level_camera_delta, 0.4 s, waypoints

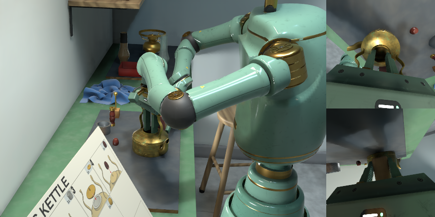R 16 628 1296, -32 55 -77, 93 1 -37, 40. L -19 595 1218, 0 100 0, -62 0 78, 28. Base. Camera 681, 1 39 92, 100 -4 0

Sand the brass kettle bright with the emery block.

R499490499500500500490 L499500500500498500510 B500500500
